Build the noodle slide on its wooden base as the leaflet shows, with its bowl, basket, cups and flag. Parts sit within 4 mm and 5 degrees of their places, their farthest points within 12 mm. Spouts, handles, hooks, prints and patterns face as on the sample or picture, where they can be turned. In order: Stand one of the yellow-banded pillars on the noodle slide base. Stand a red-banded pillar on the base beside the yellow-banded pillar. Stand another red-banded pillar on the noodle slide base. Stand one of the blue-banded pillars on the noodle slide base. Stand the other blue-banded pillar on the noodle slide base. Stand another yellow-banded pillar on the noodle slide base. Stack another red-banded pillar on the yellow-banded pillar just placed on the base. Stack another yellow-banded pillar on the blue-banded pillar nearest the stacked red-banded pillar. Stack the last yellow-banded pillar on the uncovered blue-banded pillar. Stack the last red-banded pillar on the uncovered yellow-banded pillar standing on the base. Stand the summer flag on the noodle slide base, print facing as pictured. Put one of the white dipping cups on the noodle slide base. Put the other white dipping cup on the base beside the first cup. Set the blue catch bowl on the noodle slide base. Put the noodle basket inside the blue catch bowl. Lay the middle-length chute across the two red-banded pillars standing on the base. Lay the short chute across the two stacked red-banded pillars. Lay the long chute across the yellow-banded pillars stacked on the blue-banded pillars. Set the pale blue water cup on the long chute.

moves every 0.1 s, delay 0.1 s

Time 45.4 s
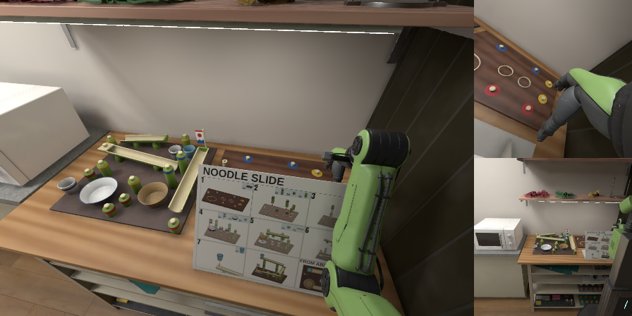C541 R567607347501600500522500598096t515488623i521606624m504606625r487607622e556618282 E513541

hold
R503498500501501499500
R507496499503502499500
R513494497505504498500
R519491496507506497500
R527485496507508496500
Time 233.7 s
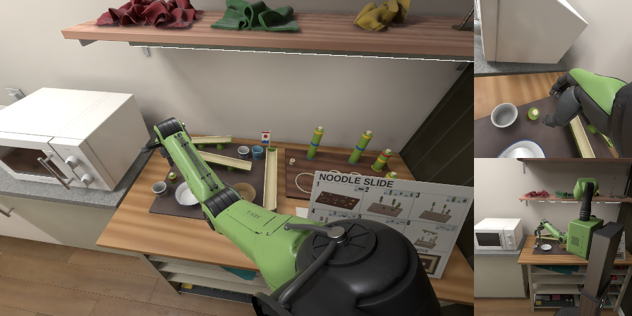C546 R430644385500600500443500582048t515515624i524579626m506578625r490541566e491612311 E460545

R498526499
R500514500
hold
hold
hold
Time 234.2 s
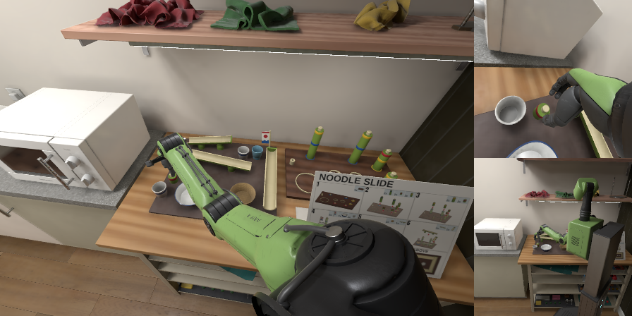C546 R429654384500600500442500581048t515515624i524578626m506578625r490541566e492614310 E460545

R500509500
R500518500
R500521500
R500518500
R500515500
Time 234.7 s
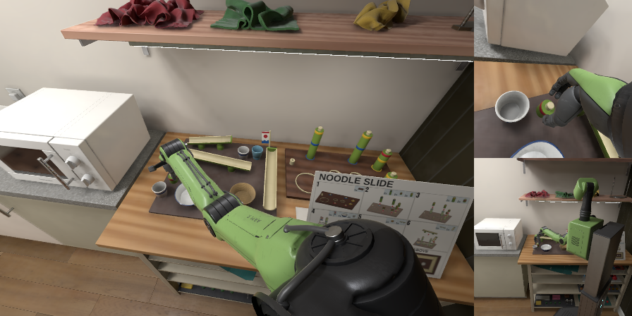C546 R429662384500600500442500581048t515515624i524578626m506578625r490541566e492614309 E460545

R500511500
R500506500
hold
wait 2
Rt500509500i500491500m500491500
Rt500512500i500487500m500488500
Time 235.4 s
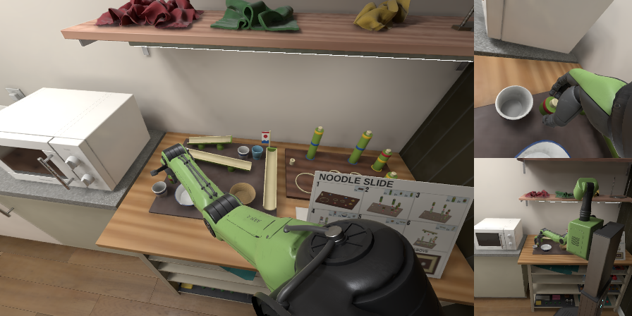C546 R429665384500600500442500581048t515515624i524578626m506578625r490541566e492614309 E460545

Rt500512500i500487500m500488500
Rt500509500m500494500
Rt500504499i499497499m500498499
Rt501512497i499494498m500496498r500500498
Rt502520494i498491497m500492496r500500497
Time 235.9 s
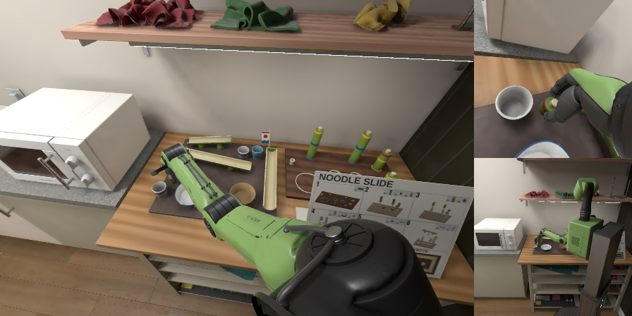C546 R429665384500600500442500581030t515523625i524567626m506568626r490541566e492614310 E460545

Rt502521494i499490497m500491496
Rt502522494i499487496m500489496r500500497
Rr500500497
hold
Rr500500497
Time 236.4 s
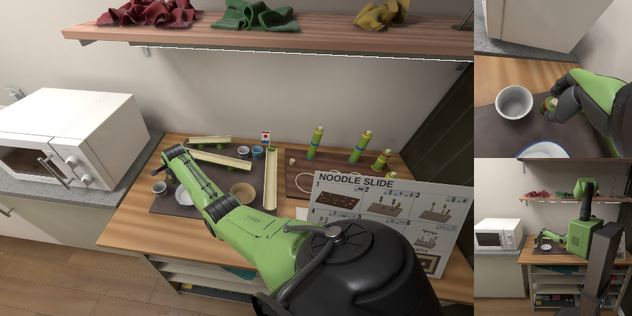C546 R429665384500600500442500581028t515524625i525567626m507567625r490541561e492614309 E460545

hold
hold
R500496500i497488497r500501498
R500488500
R501480499
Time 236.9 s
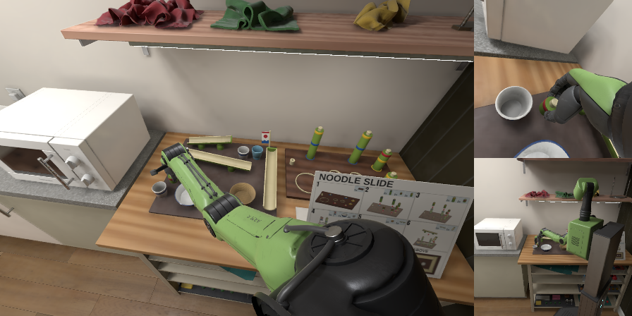C546 R429664384500600500442500581028t515524625i524567626m507567625r490541558e492614309 E460545

R502474499r500501499
R504467498500501500500
R508458497500502500500
R515455495500504500500
R523454494500506501500
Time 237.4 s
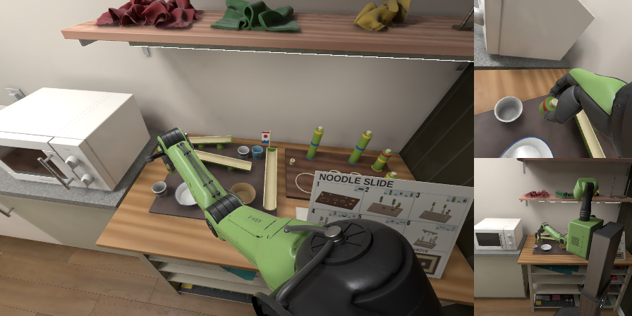C546 R432645383500600500444500583028t515524625i524567626m507567625r490542556e493615310 E460545

R532460493499509501500
R540467494499512501500
R547479494499514500500
R551490493499516500500
R553499492499518499500
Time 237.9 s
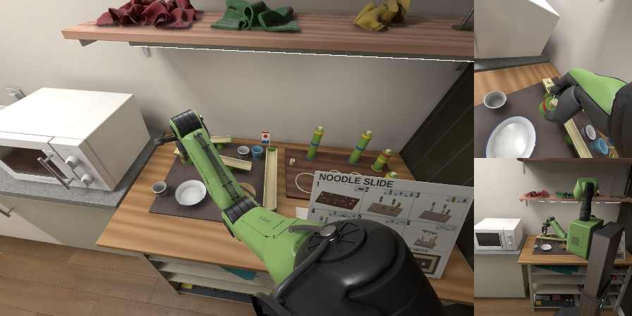C546 R456628379498600500466499594028t515524625i524567626m507567625r490542556e507620311 E460545

R554505492499518499500
R554509492501517499500
R553511491504516499500
R552510492508512499500
R550508493513508499500
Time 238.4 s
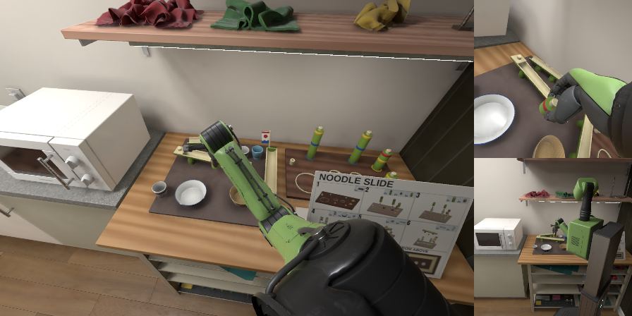C546 R482631375499600505493495600028t515524625i524567626m507567625r490542556e527625309 E460545

R545506495516502500500
R536504496517496500500
R528502498515492500500
R522501500513489499500
R518500502511486497500
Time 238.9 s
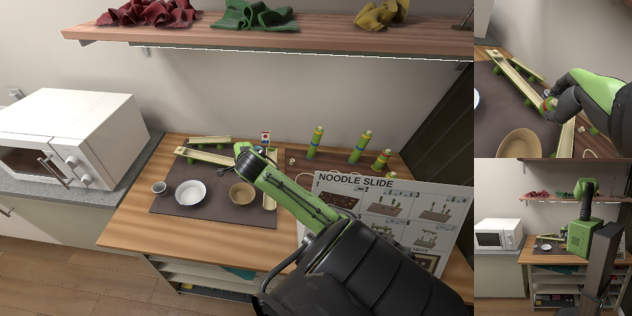C546 R502634375497594533490467594028t515524625i524567626m507567625r490542556e565621301 E460545

R515500503509484496500
R513501504507483495500
R512502505504483494500
R511502507502483493500
R510502509500483492500
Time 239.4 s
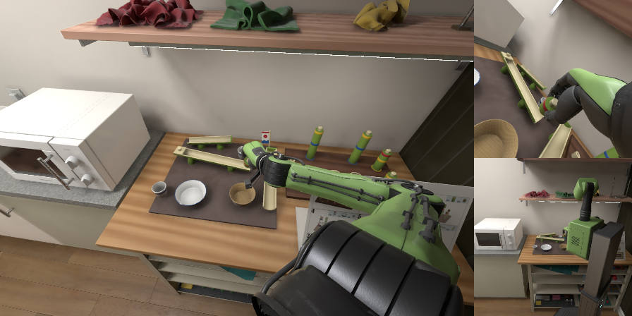C546 R510634378493589545459457580028t515524625i524567626m507567625r490542556e590595305 E460545

R510503512498484492500
R510504514496485492500
R511506516494486493500
R513508518492488495500
R516508518490490497500
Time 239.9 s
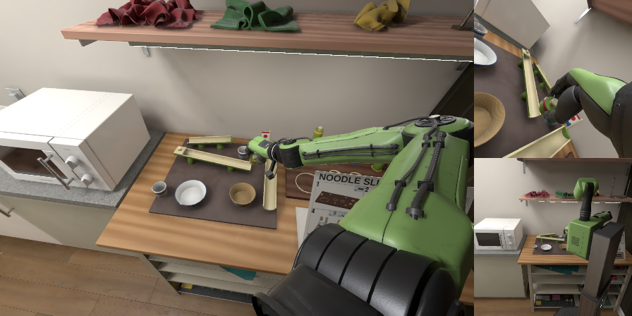C546 R517637386494593535430471565028t515524625i524567626m507567625r490542556e589558320 E460545

R518506516490491498500
R521505515490492499500
R524503514489494499500
R527502513489495499500
R531499511490495499500
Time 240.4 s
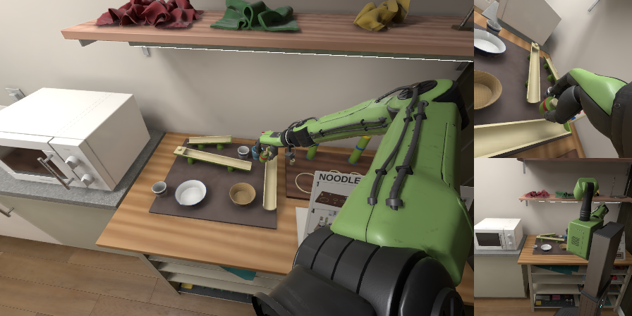C546 R529640394493599515421485560028t515524625i524567626m507567625r490542556e581549326 E460545

R537497510491495499500
R542495508492495499500
R547493506494496499500
R550492503495497499500t503522494m499490497r500501499
R552491501496497498500
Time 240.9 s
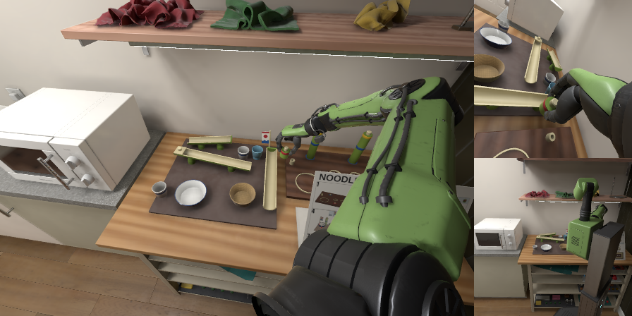C546 R553637397494600501416494554028t516524625i524567626m507567625r490543556e581550327 E460545

R552490498
R552490496499500499500
R552492493499502499500
R552493491500504499500
R552495489500507499500
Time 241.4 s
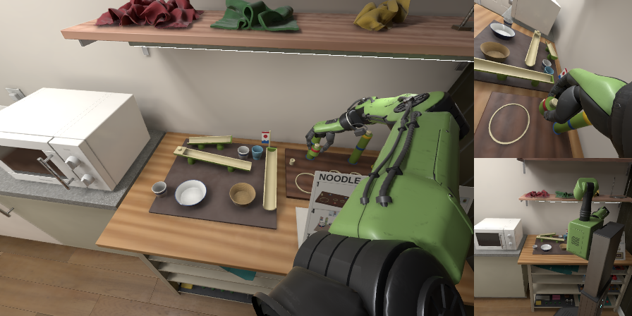C546 R579633396495600499416497555028t516524625i524567626m506567625r490543555e584555324 E460545

R550499487500509499500
R546503486500510498500
R538508485500509499500
R526512485500507500500
R515511489500505500500
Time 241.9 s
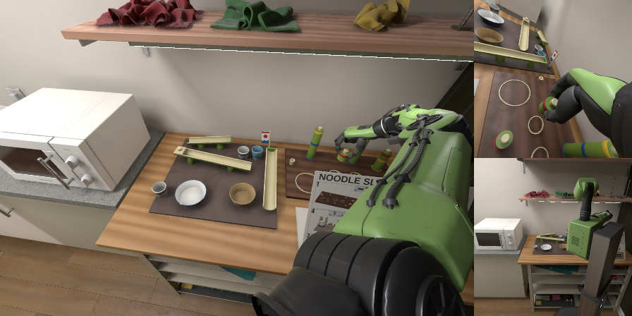C546 R605635388496600500427497568028t516524625i524567626m506567625r490543555e591563317 E460545

R506505496
Rt501522494
hold
hold
B499500503
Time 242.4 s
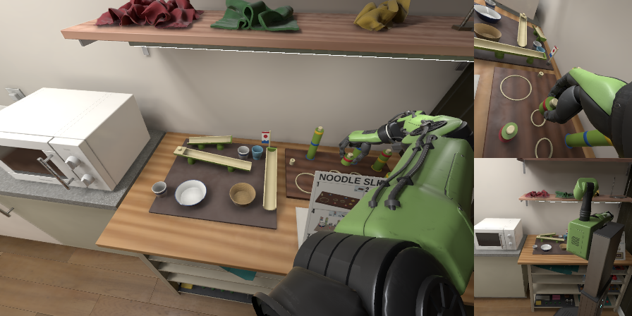C546 R607636387496600500428497570028t516524625i524567626m506567626r490543555e592564316 E460545

B497500511
B495500523
R498499500 B492500536
B489500546
B486499556
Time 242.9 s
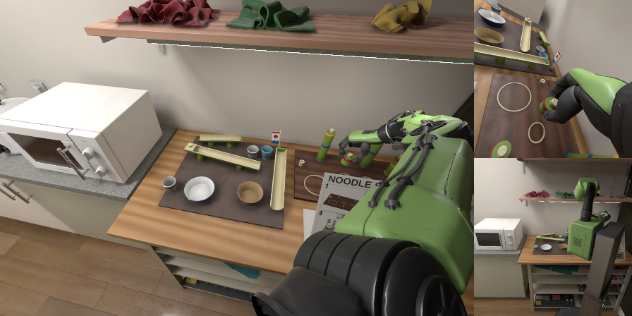C546 R606636387496600500428497570028t516524625i524567626m506567626r490543555e593564315 E460545

R499500499 B484499564
R499500500 B483499569
B482499572
R499499500 B482499576
B482499577
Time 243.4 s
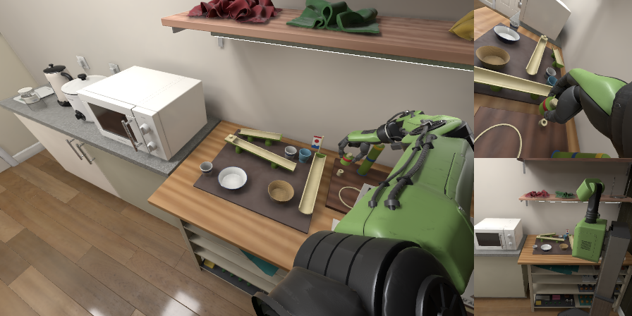C546 R606636387496600500428497570028t516524625i524567626m506567626r490543555e592563316 E460545

B482499575
B482499572
B483499567
B485499560
Rt500521494 B488499551
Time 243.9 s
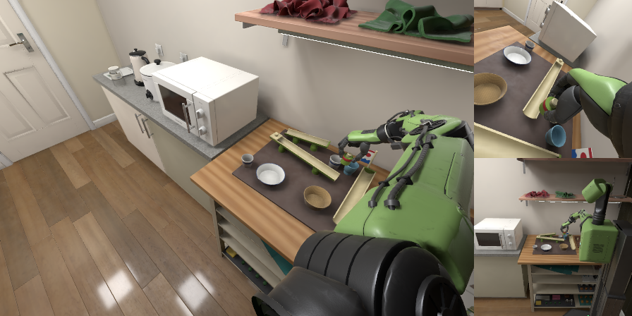C546 R606636387496600499428498570028t516524625i524567626m506567626r490543555e593563315 E460545

R500500499 B490499541
R501500499 B493499529
B496499517
R502500499 B497500505
R501500499 B490500492
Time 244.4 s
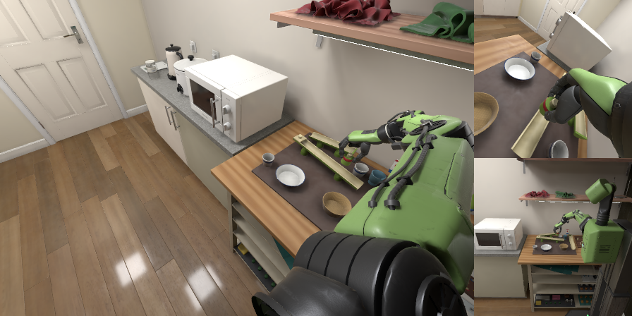C546 R607636387496600500428498570028t515524624i524567626m506567626r490543555e592564316 E460545

B477500478
B462501464
R505498494 B451502453
B445502449
B444502450
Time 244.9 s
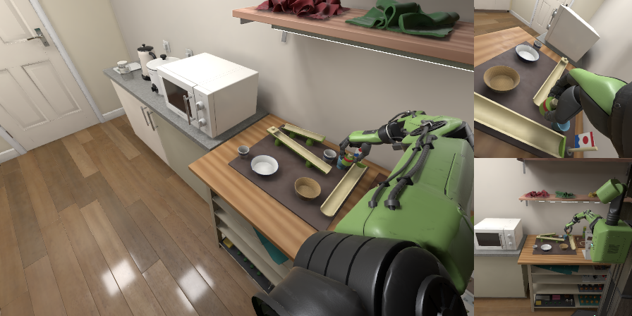C545 R607637386496600499428497570028t515524624i524567626m506567626r490543555e591564316 E460545

B449502454
B459502461
B472501474
R497500502t502522494 B487500488
R495500504 B500500493
